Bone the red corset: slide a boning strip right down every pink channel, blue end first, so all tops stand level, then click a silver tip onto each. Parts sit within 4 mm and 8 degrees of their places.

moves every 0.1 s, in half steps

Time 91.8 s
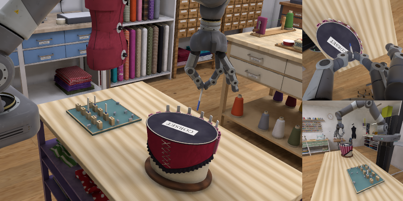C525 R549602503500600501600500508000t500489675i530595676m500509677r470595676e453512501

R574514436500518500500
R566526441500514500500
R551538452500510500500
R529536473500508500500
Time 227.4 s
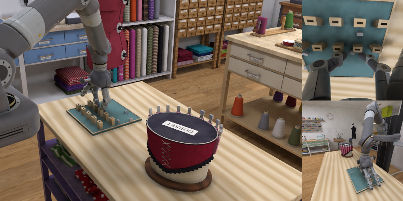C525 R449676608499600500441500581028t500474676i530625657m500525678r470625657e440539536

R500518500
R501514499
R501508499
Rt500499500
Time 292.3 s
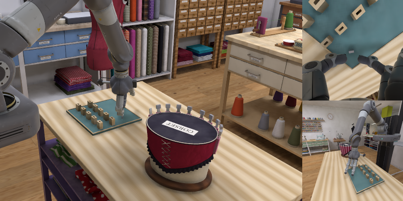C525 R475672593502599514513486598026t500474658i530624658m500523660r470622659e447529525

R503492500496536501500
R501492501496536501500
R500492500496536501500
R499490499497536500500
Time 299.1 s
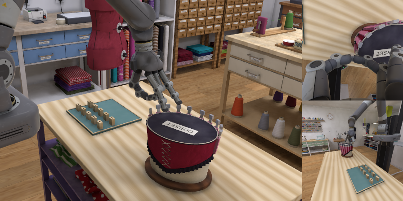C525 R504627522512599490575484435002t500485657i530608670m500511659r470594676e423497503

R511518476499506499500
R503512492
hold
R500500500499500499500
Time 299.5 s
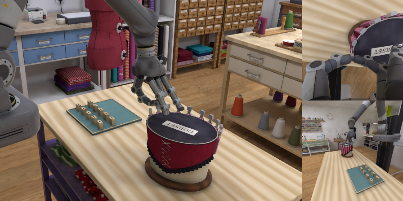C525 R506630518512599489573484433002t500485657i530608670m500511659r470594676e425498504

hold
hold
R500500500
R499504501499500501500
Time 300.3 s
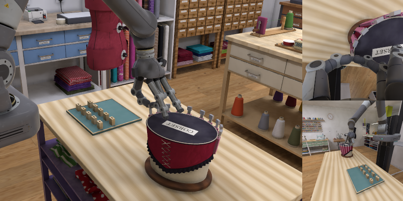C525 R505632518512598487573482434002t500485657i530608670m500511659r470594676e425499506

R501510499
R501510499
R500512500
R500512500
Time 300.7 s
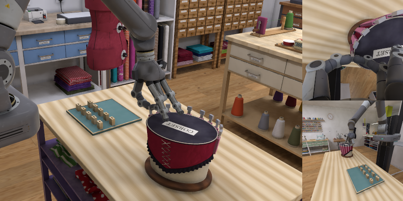C525 R506634518513598487573482434002t500485656i530608670m500511659r470594676e426500507

R501512499
R501514499
R501516499
hold
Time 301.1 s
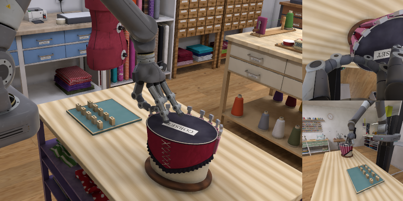C525 R506635518513598487573482434002t500485656i530608670m500511659r470594676e427501508

R500500500
hold
hold
hold
hold
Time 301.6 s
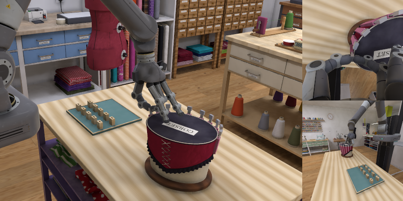C525 R506635518513598487573482434002t500485656i530608670m500511659r470594676e427501507

hold
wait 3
R499502501t500505497m500490495
Rt500501499m500498499
R500500500t500499500m500501500
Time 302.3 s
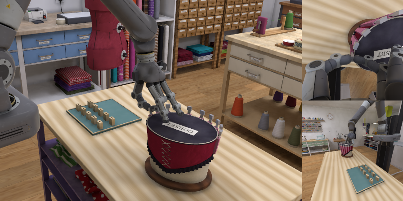C525 R506635518513598487573482434004t500485657i530608670m500512660r470594676e427501508

R500498500t500498500m500502500
R499490501t500496500m500503500
R496476501t500493500i500503498m500507500r500506498
R493454498t500485501i500508494m500516500r500518491
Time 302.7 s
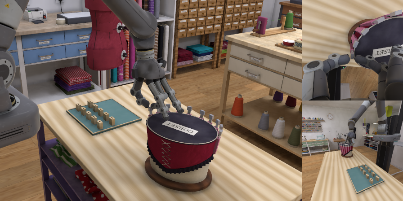C525 R505631518513598487573482434014t500479657i530609669m500517660r470598675e425499506

R489438491t500486502i500511492m500515500r500520489
R473432476i500510492r500517489
R459432462i500506495r500513490
R455442457i500505496r500510492
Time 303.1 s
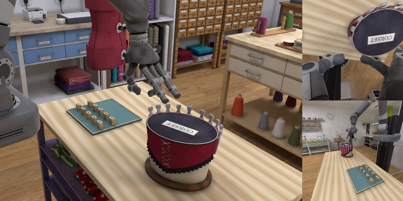C525 R498616513513598488573482434039t500468658i530616664m500530660r470619661e416491495

R458458460t500499500i500505496
R467474471r500503497
R479484481i500505495r500501499
R492492491i500504496
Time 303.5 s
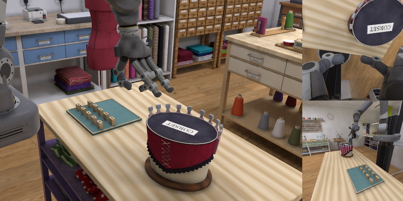C525 R492611507513598488573482434040t500467658i530621661m500530660r470624658e410486482

Ri500505496
Ri500503497
Ri500504496
hold
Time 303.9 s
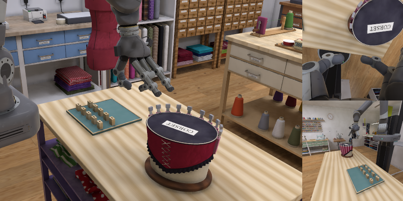C525 R492611507513598487573482434040t500467658i530624658m500530660r470625657e410486482

hold
hold
hold
hold
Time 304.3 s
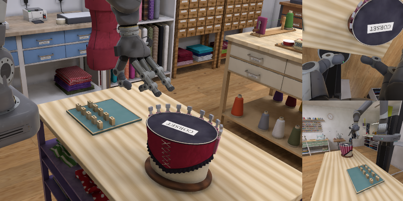C525 R492611507512598487573482434040t500467658i530625657m500530660r470625657e410486483

hold
hold
hold
hold
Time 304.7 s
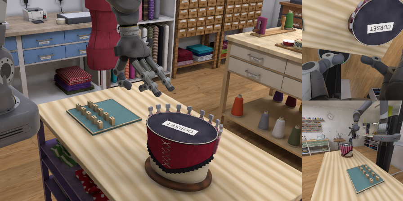C525 R492611507512598487573482434040t500467658i530625657m500530660r470625657e410486483

done
